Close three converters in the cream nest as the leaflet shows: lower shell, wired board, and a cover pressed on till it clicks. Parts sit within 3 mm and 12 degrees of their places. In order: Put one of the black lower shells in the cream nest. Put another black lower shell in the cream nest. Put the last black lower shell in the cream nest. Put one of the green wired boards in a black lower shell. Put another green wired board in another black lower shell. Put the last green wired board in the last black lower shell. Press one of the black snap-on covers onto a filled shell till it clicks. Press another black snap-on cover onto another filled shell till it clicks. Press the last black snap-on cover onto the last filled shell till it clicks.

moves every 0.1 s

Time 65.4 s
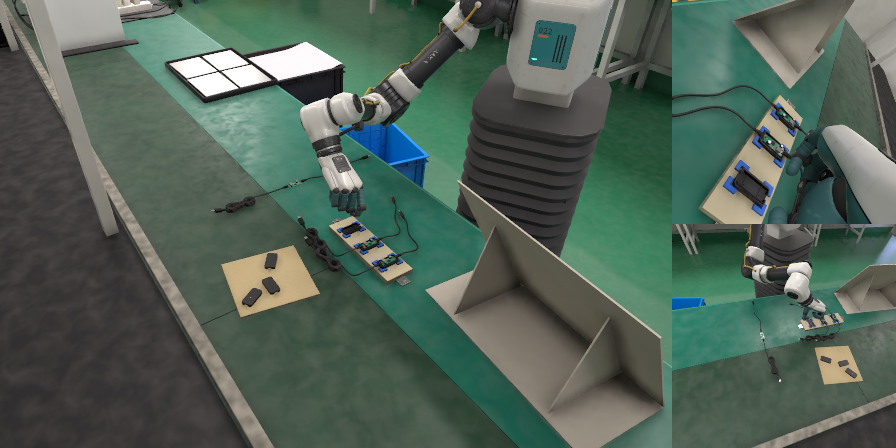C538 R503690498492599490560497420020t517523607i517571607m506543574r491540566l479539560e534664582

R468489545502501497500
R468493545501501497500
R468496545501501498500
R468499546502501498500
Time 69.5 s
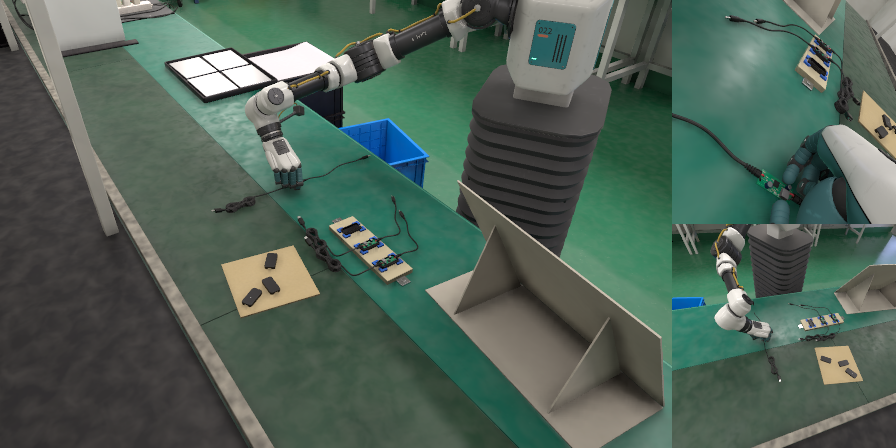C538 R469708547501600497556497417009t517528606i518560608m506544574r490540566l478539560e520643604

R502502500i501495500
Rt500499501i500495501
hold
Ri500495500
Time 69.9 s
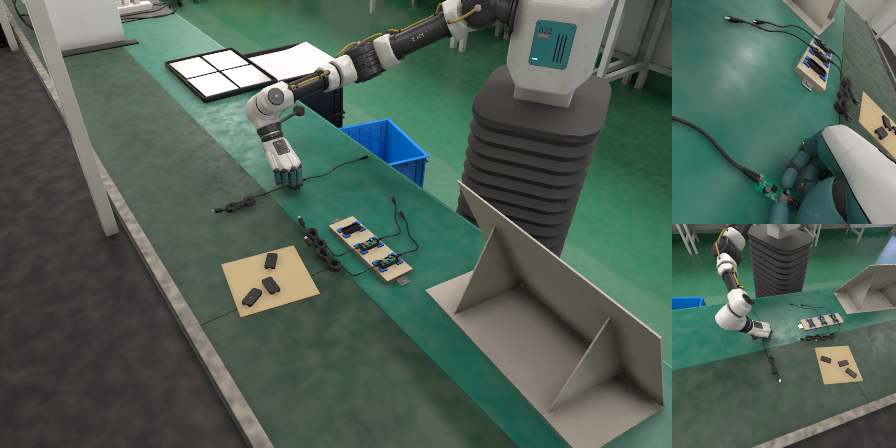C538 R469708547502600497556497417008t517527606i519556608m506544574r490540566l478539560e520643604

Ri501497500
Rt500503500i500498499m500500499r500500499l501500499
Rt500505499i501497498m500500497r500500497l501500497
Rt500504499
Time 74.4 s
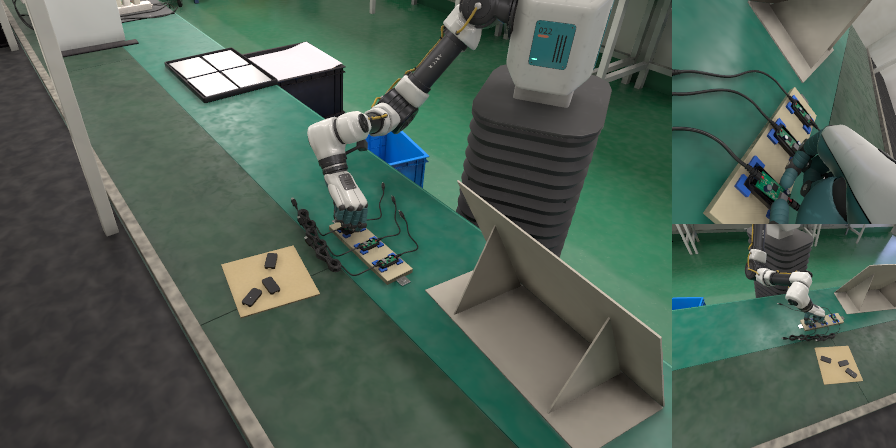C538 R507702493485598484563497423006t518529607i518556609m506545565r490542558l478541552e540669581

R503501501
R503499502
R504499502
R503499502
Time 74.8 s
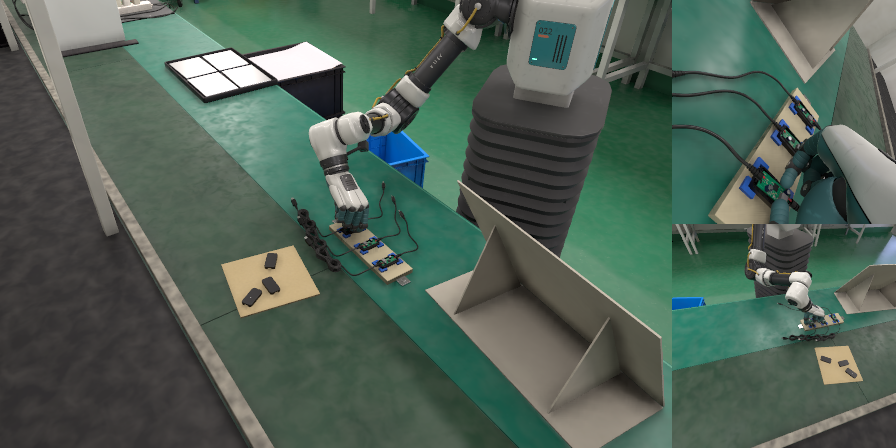C538 R507702493485598484563497423006t518529607i518556609m506545565r490542558l478541552e541669582

hold
hold
R502498501t500501499i501497498
R501497500t500501500i500499500
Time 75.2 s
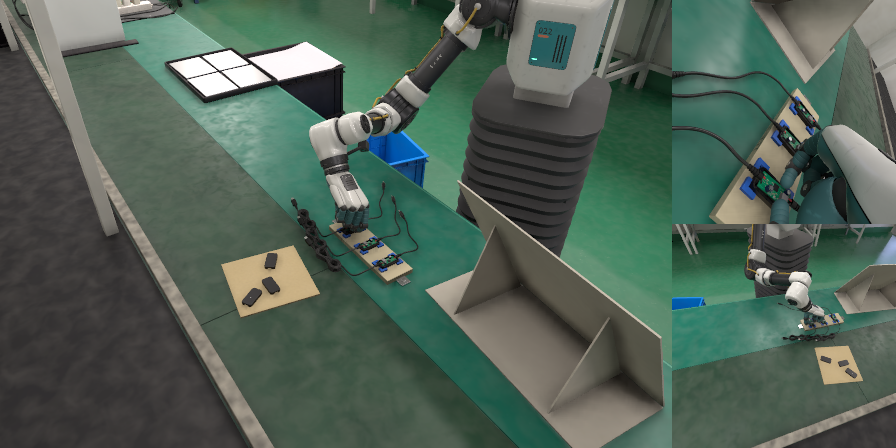C538 R507702493485598484563497423006t517529607i518556609m506545565r490542558l478541552e541669582

R501497500t500498500i500502500
R501496500t500495500i500504500
R501495501t499493500i498512499m500500502r500499502l500500501
R501493501t500498500i499510499m500499505r500498503l500499504
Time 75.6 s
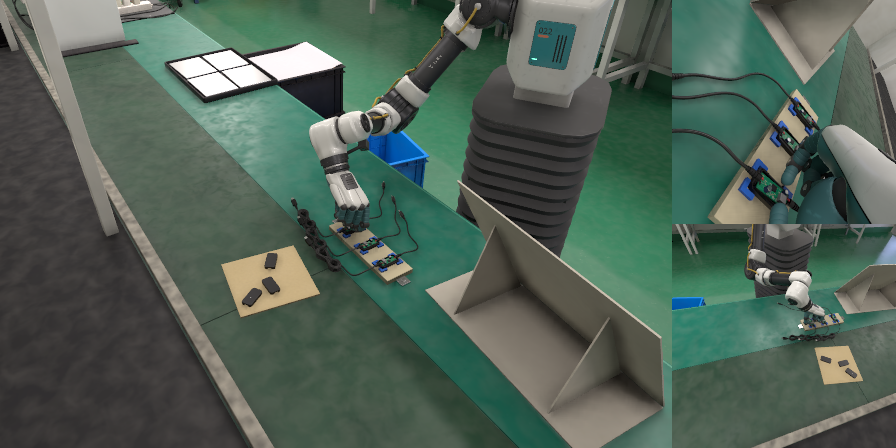C538 R507701493485598484563497423013t517525607i518562609m506545565r490542558l478541552e540669582

R501491500t500502499i499506499m500499507r500498504l500499503
R501489500i500501500r500498503
R501491500t500502500m500500504r500499503l500500502
hold
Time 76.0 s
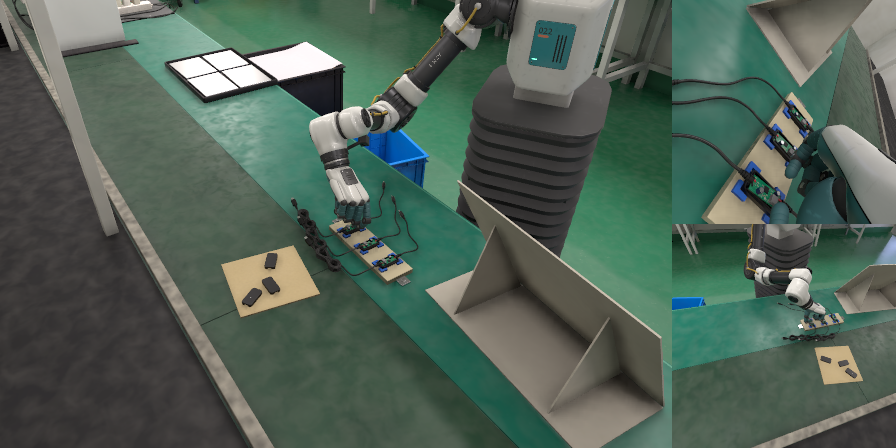C538 R507698493485598484563497423014t517526606i517567608m506544572r490539563l478540556e539668582

Rm500500502r500500502
Rr500500502l501500502
hold
Rt501504500i501495500r500501502l501499502
R500499501r500501501
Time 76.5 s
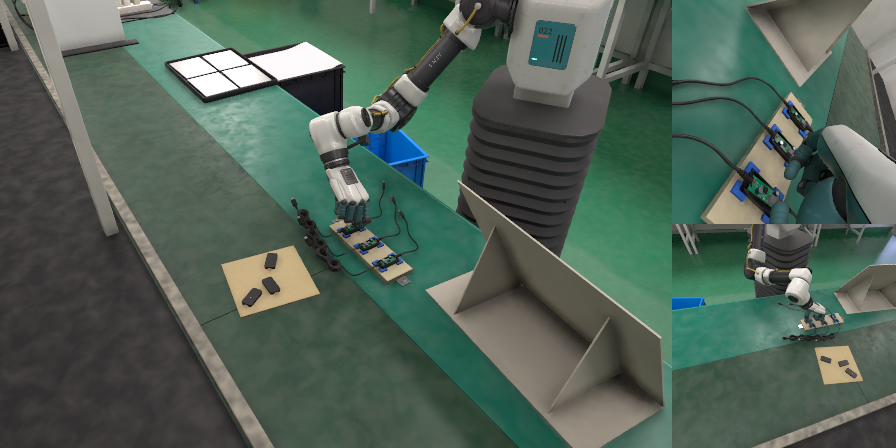C538 R507698493485598484563497423010t517529607i518565608m506544574r490540566l479539559e539668582

R499500501t500504500i500495500
R498502501i500495500
R499502500t500502500i501495500
R500502500t500502500i501494500
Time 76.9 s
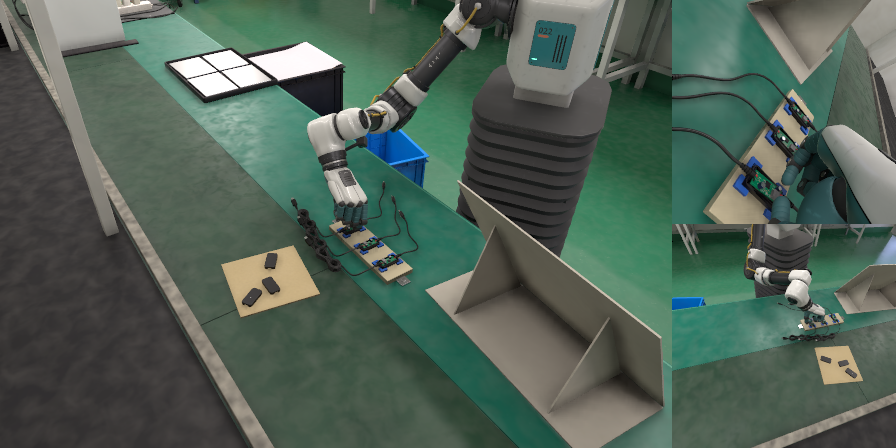C538 R506700493485598484563497423003t517532607i519559608m507544574r490540566l479539559e539668582

R501502500t500503500i500495500
R501503501t500503500i500495500
R501502501t500503499i501495499
Rt500503499
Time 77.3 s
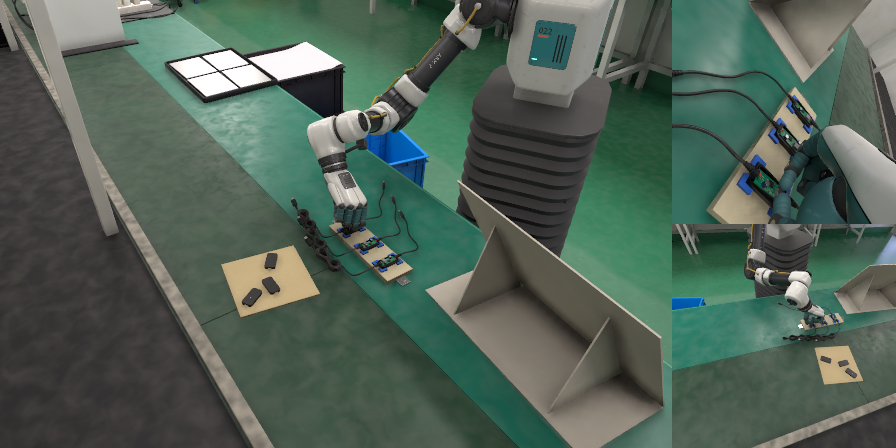C538 R506701494485598484563497423000t517535607i519553609m507544574r490540566l479539559e540668582

Rt500500499i500499499
Rt500502498i500497498m500500498r500500498l500500499
Rt501503498i501496497m500500497r500500497l500500497
Rt501504498i501495498m500500497r500500497l501500497
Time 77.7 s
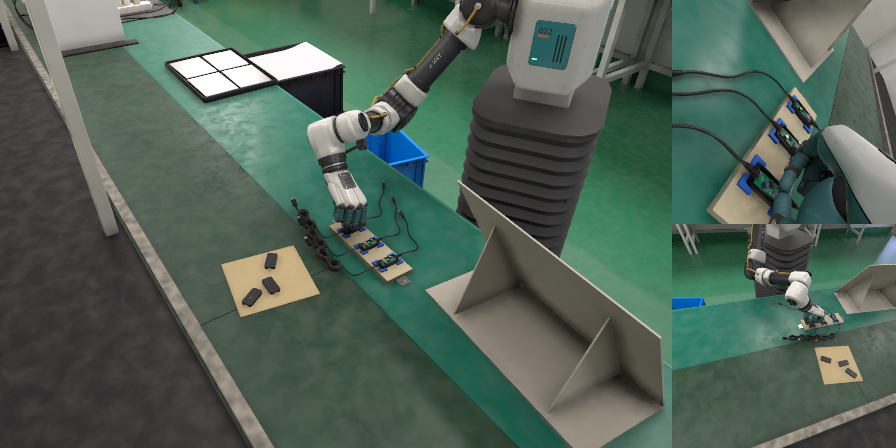C538 R506701493485598484563497423000t517535606i519553608m507544572r490540564l479539558e540668582

R501499500m500500497r500500497
R502500500m500500497r500500497l501501498
R502501500t500503499i500497499m500500497r500500497l500500498
R502501501m500500497r500500497l500500498
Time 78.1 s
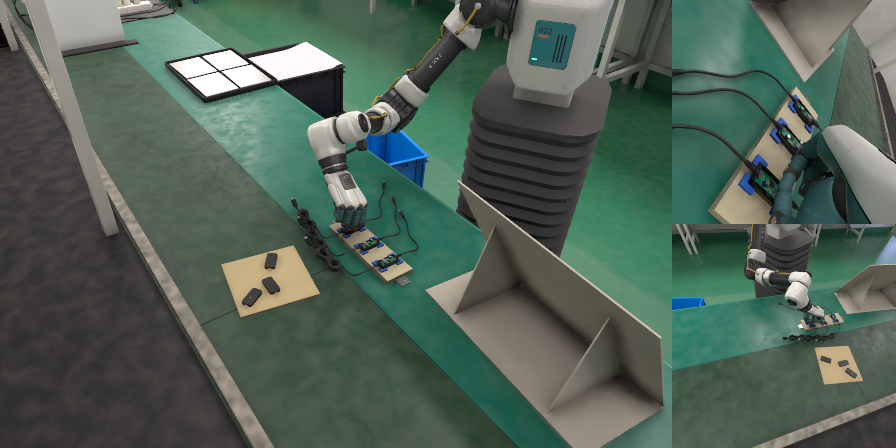C538 R506702494485598484563497423000t518537605i520549607m507544568r490540561l479540555e540668582

R502500501t500504499m500500497r500501498l500501498
R502500501m500500497r500501498
R501498500m500501498r500501499l500501499
Rr500501499l500501499
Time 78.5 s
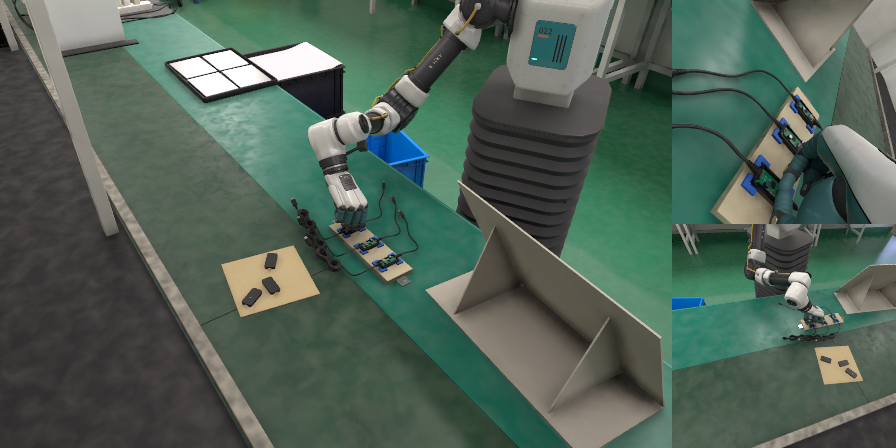C538 R507702494485598484563497423000t517538606i520549607m507544565r490541558l479541553e540669582

Rr500501499
Rr500501499
hold
Rt500502500i500500499
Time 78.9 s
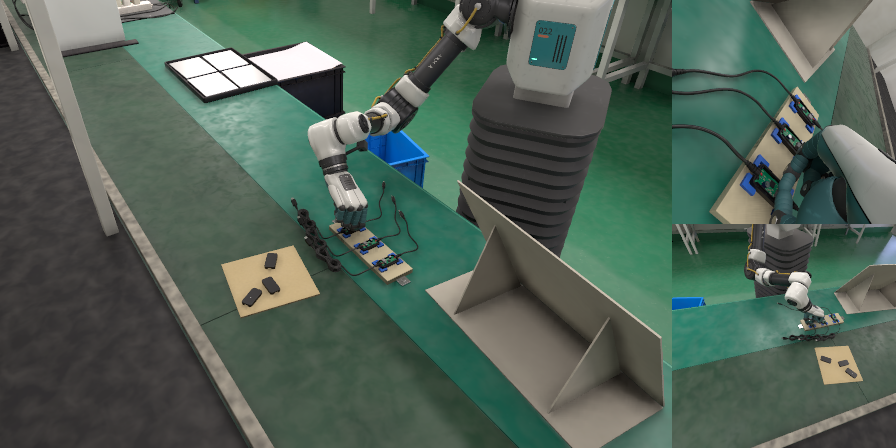C538 R507702494485598484563497423000t517538606i520549607m507545565r490542558l478542552e540669582

Rm500500501r500500501l501499501
R501497501t500499500i500502500m500500502r500500502
R501496501t500493502i499510501m500499505r500499504l500500503
R501493501t500488502i498518501m499500505l500499503
R501492500t500489499i498518500m499499506r500497504
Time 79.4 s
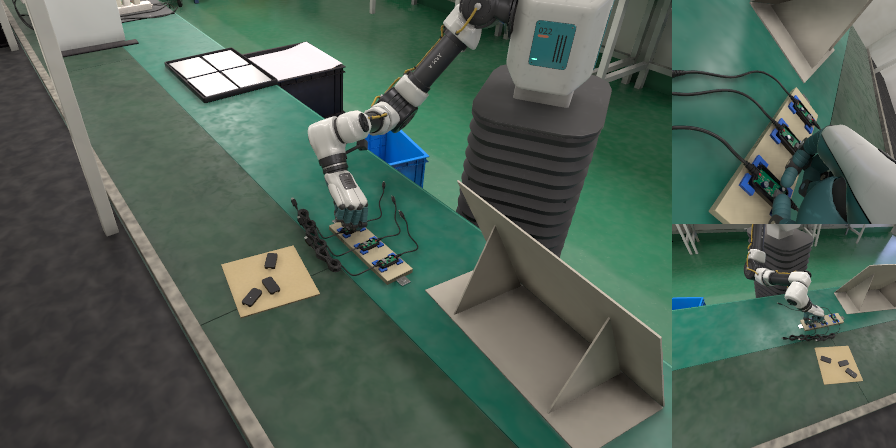C538 R507701494485598484563497423005t517532607i518560608m507544569r490541561l479541555e540668583

R498489500500503499500t499491499m500500505r500498503l500500502
R494486499499508498500i499504500r500500502l500500502
R487485499498515496500t500497500r500501501
R481487499497522494500t500499500r500501501l500500502
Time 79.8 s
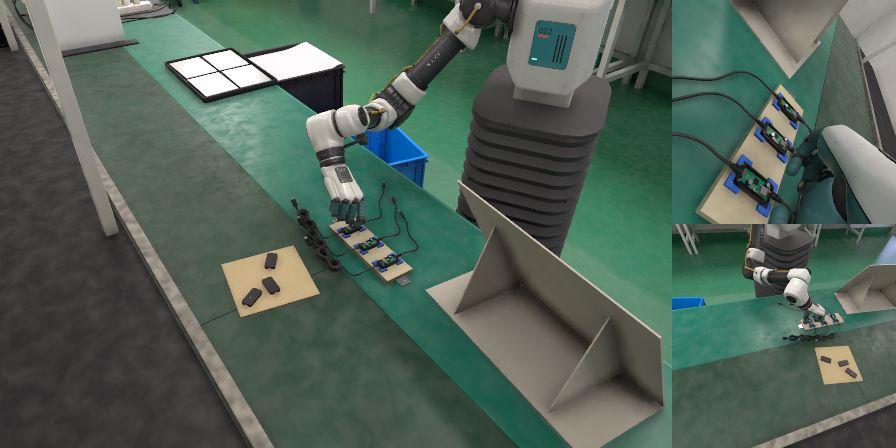C538 R505697493486598484557495418019t517523606i517571608m506544574r491539564l478540557e538667584

R475488499496528493500r500500502
R472487498496531493500r499500502l500500501
R471486497496532493500l501499501
R471486497496532492500
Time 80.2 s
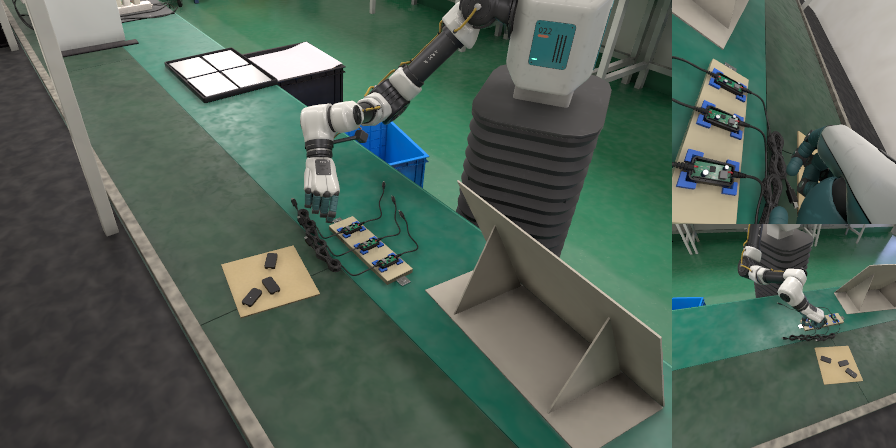C538 R494693493490598484520487403020t517523606i517571608m507544574r490540566l478540559e535664588

R473487498495530493500
R475488498496528494500
R480491499497523495500
R485492499497518496500
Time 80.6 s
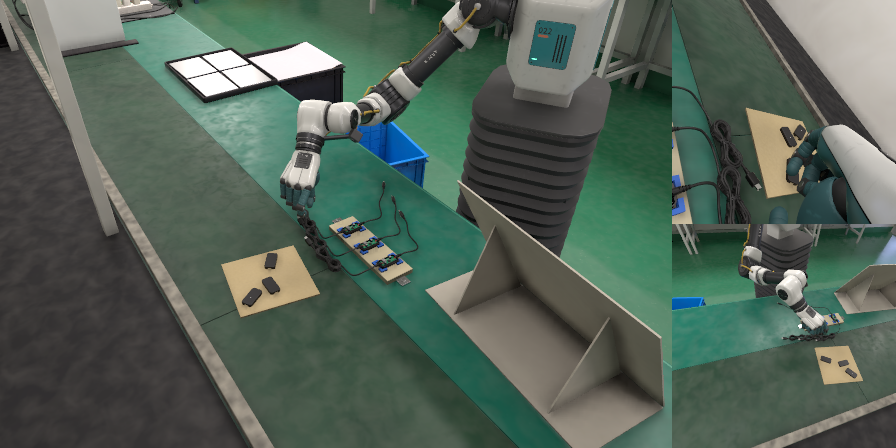C538 R482688491494598482474481405020t517523606i517571608m507544574r490540567l479539560e535664586

R491494499498512498500
hold
hold
R501498501
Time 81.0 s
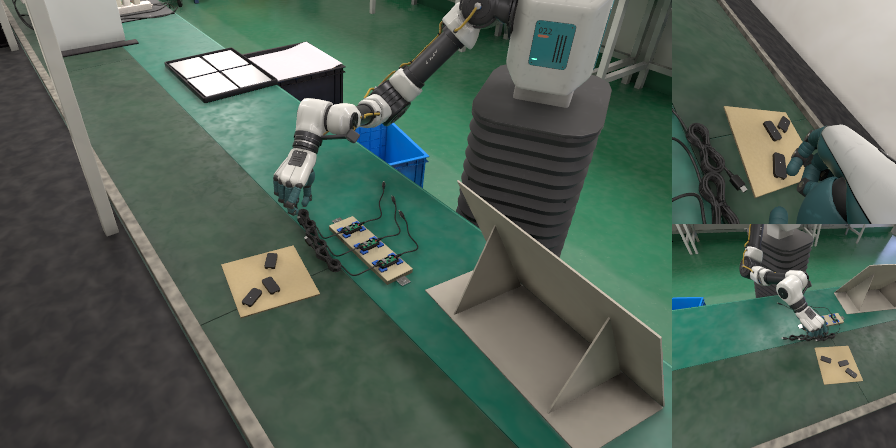C538 R479687491494598481464480409020t517523606i517571608m507544574r490540567l479539560e535665585

B502502499
B508508497
B517517494
B526526491
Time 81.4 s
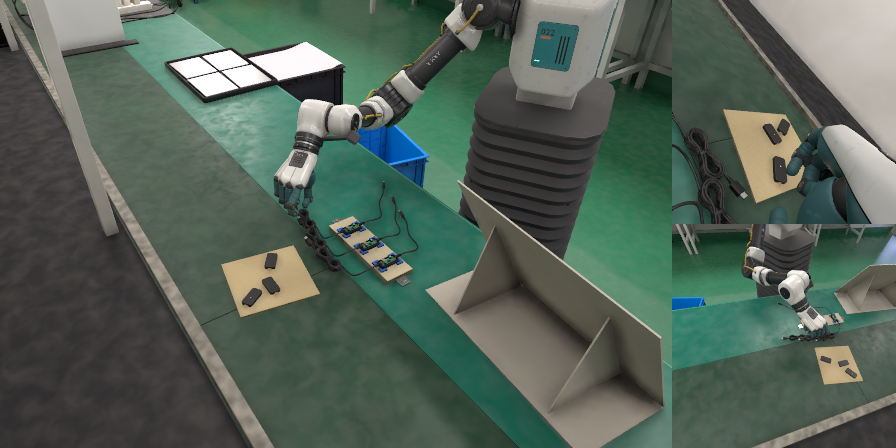C538 R480687488494598480463479410020t517523606i517571608m507544574r490540567l479539560e537665582

R503499495501500500500 B533533489
B539538487
B544543485
B547545483
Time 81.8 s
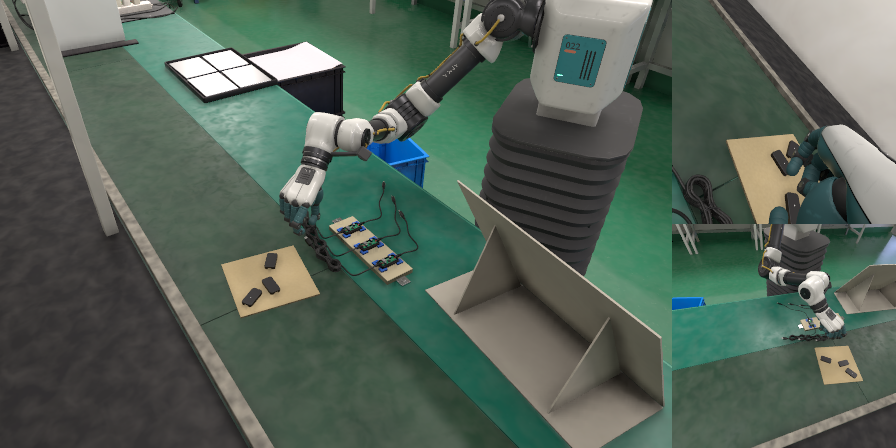C538 R484687470493598481459480411020t517523606i517571608m507544574r490540567l479539560e544665564

B548546483
B548547483
B545545485
B541540486
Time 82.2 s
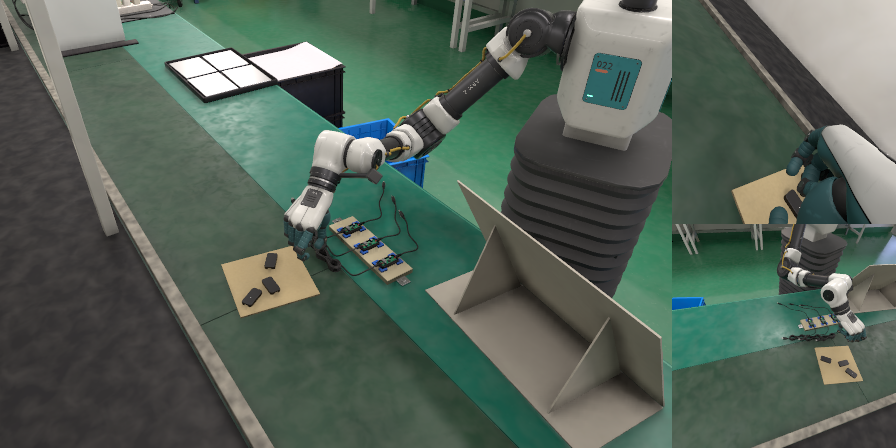C538 R488687451493598482455480413020t517523606i517571608m507544574r490540567l479539560e552665542

B537535487
B530529490
B522522493
B513513495
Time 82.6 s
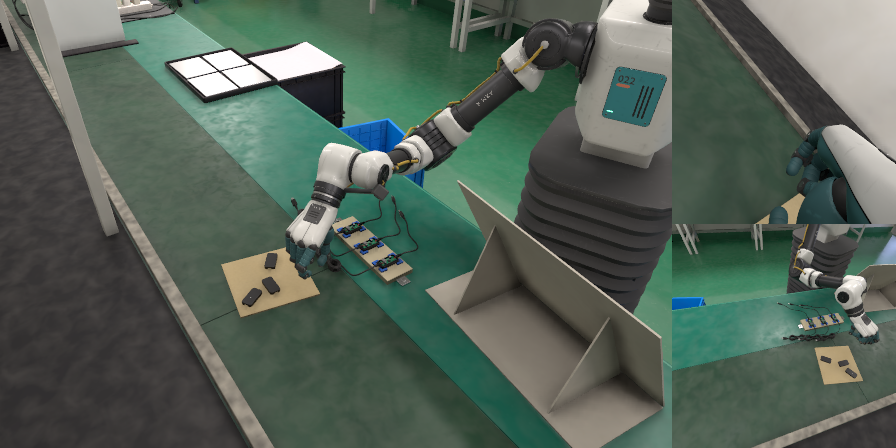C538 R490687440492598482453481414020t517523606i517571608m507544574r490540567l479539560e557664528

hold
hold
hold
hold
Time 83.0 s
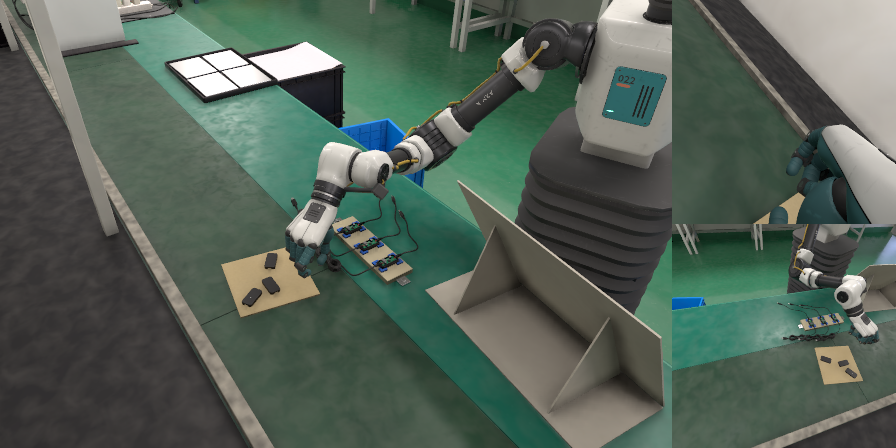C538 R489687441492598482452480414020t517523606i517571608m507544574r490540567l479539560e557664527

hold
hold
hold
hold
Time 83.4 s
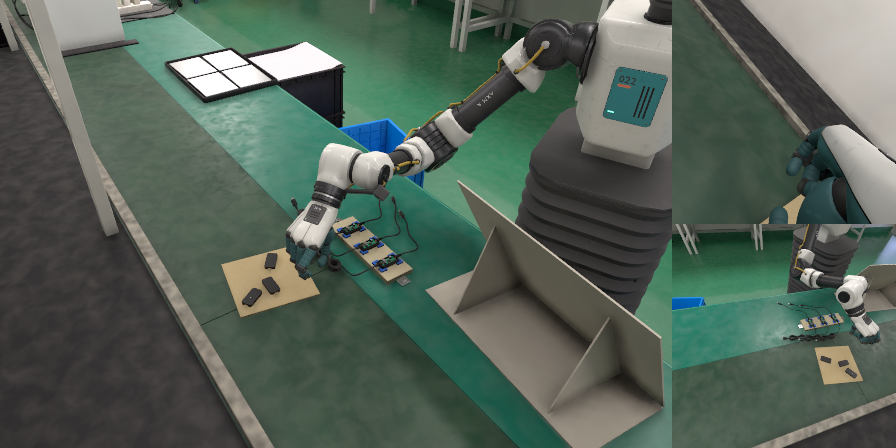C538 R489687440492598482452480414020t517523606i517571608m507544574r490540567l479539560e557665526

R496500501498507499500
R491501501497514497500
R487504501496520496500
R484504501495524496500
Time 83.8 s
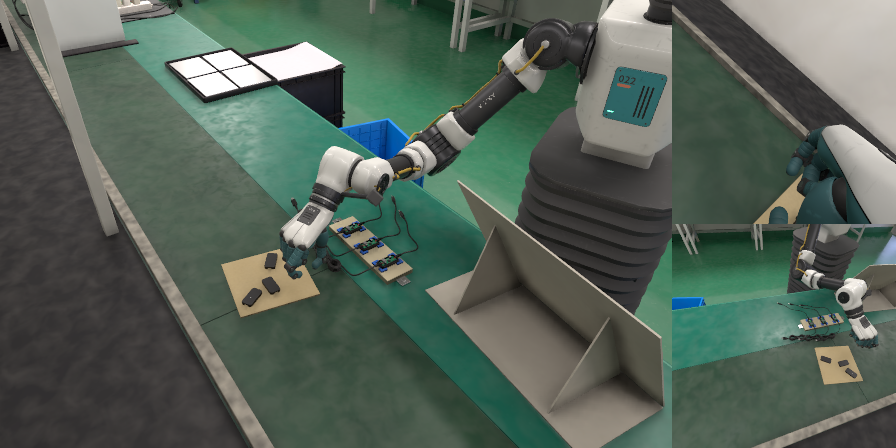C538 R485688440492598479435479427020t517523606i517571608m507544574r490540567l479539560e559666524

R482505502494527495500
R479505502494530495500
R479505502494531495500
R480506501494531495500
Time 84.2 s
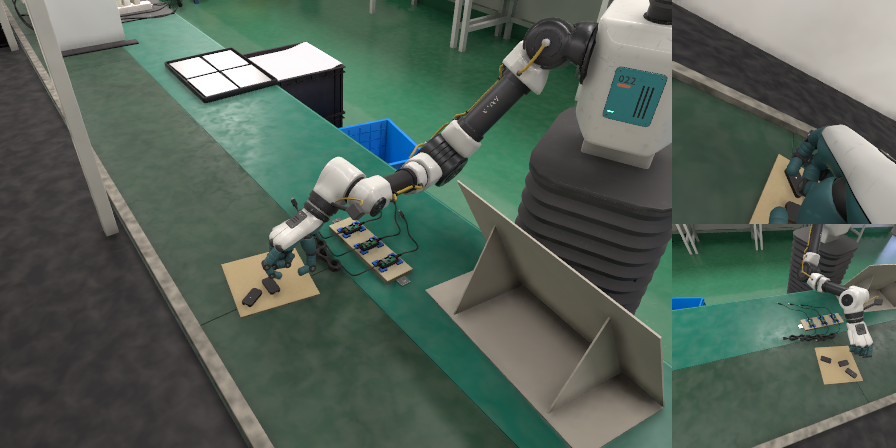C538 R476691441491596474409481462020t517523606i517571608m507544574r490540567l479539560e561668516

R479505502494530495500
R479505502494530494500
R479505502494531494500
R480505501494530495500
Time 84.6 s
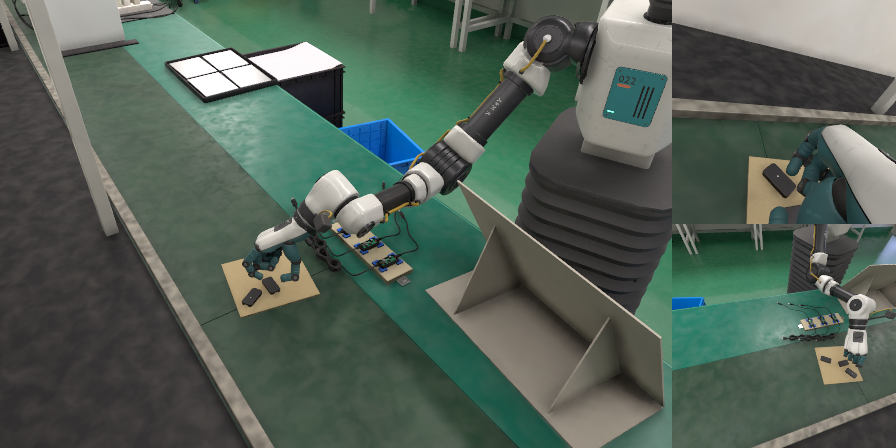C538 R467695441487595470401488506020t517523606i517571608m507544574r490540567l479539560e561666505

R482505502495528496500
R485504502495525496500
R488502501496520497500
R491501501497515497500
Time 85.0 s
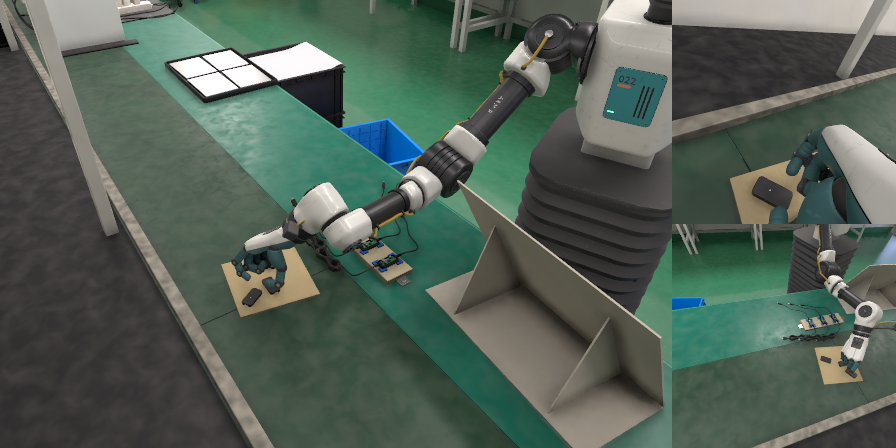C538 R461697442483593469407495535020t517523606i517571608m507544574r490540567l479539560e559660494

R495500501499508499500
R499498501500503500500
hold
hold
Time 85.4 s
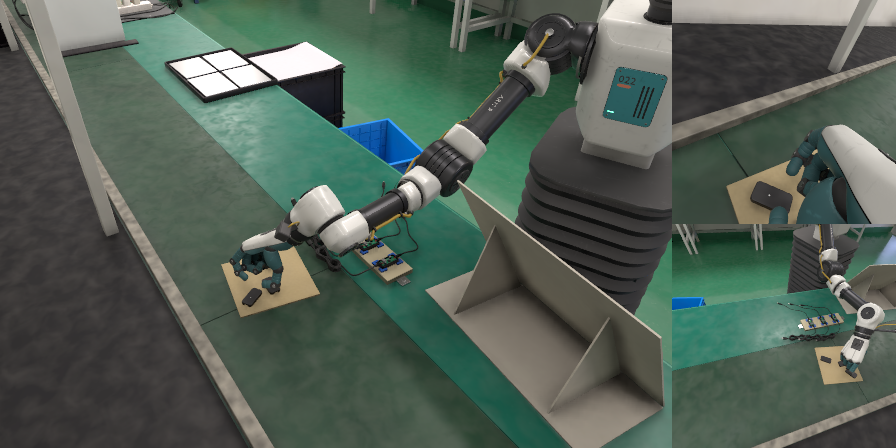C538 R459697442482593469409496542020t517523606i517571608m507544574r490540567l479539560e558658491

hold
R498506499
R495513498499500500500
R495517498
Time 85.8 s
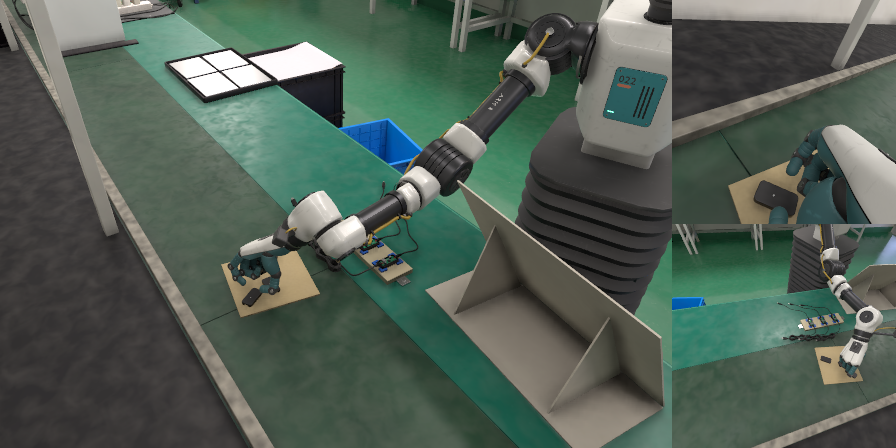C538 R457701441482593469409497542020t517523606i517571608m507544574r490540567l479539560e558656490

R497517498
R499514499
R501510500
hold
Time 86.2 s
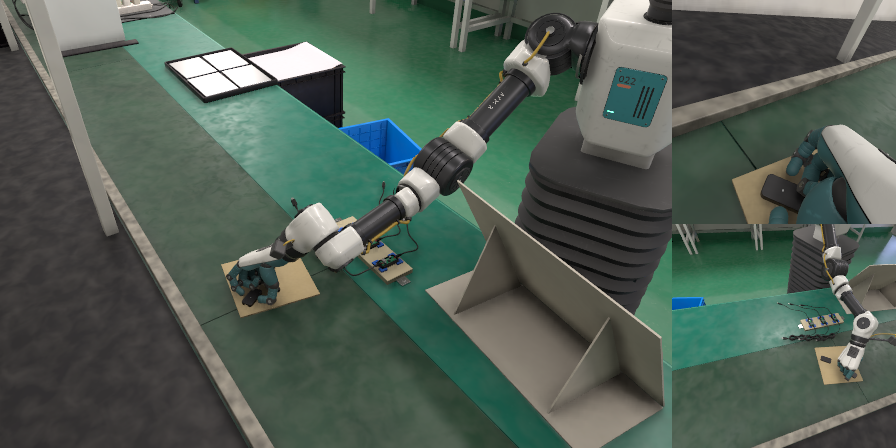C538 R456707440482593468409497542019t517523606i517571608m507544574r490540567l479539560e557654487

R502500501
hold
hold
R502499501t501504501i501495500
R502497501
